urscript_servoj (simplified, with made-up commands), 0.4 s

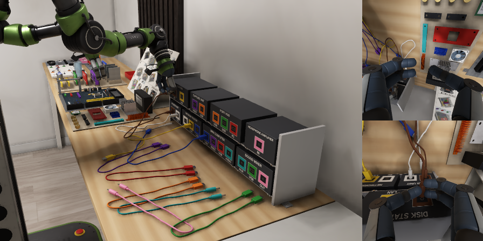R joints -31 20 71 -35 -99 -66, 551 -11 925, 12 10 -99, -11 99 9, 2, tips 0 -10 127, 12 10 131, -12 9 131. L joints -22 -28 128 -29 -99 -71, 318 161 971, 20 -24 -95, 5 97 -24, 23, tips 0 21 129, 12 -19 130, -12 -19 131. Torso joints 782. Base. Camera 51 -1211 1305, 39 85 -36, 91 -42 0
right: servoj([-0.5337, 0.3428, 1.2456, -0.6096, -1.7259, -1.1514])
right: rq_move(250)
right: set_thumb([0.000, -0.010, 0.127])
right: set_index([0.012, 0.010, 0.131])
right: set_middle([-0.012, 0.009, 0.131])
left: servoj([-0.3819, -0.4809, 2.2372, -0.5044, -1.7241, -1.2311])
left: rq_move(209)
left: set_thumb([0.000, 0.021, 0.129])
left: set_index([0.012, -0.019, 0.130])
left: set_middle([-0.012, -0.019, 0.131])
set_torso([0.782])
set_base([0.000, 0.000, 0.0000])

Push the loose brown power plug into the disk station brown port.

right: servoj([-0.5227, 0.3728, 1.1982, -0.6096, -1.7059, -1.1511])
right: rq_move(255)
right: set_thumb([0.000, -0.001, 0.122])
right: set_index([0.012, 0.001, 0.125])
right: set_middle([-0.012, 0.000, 0.126])
left: servoj([-0.3803, -0.4785, 2.2352, -0.5040, -1.7242, -1.2329])
left: rq_move(208)
left: set_index([0.012, -0.020, 0.130])
